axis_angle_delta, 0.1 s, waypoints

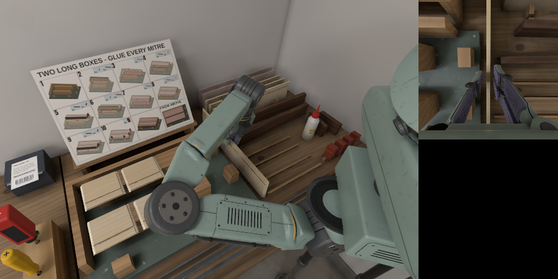R 500 -280 98, 18 -18 -97, -71 -71 0, 22. Base. Camera 414 300 693, 19 -67 -71, -96 -27 -1

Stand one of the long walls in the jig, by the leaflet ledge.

position: 0.1 -0.1 -0.2; rotation: -0.23 -0.64 -0.74 0.3; gripper: 0.0
base: 0.0 0.0 0.0
